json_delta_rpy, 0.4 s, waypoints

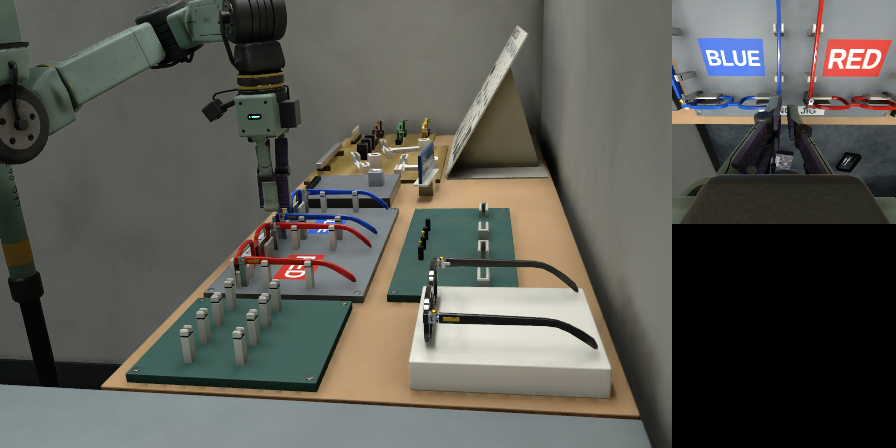R 605 56 873, 0 0 -100, 1 -100 0, 8. Camera 903 -825 1119, -22 93 -30, 98 21 -7

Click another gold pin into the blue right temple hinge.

{"arm": {"position": {"x": -0.1, "y": -0.7, "z": -9.4}, "rotation": {"roll": -0.1, "pitch": 0.2, "yaw": -0.1}}}
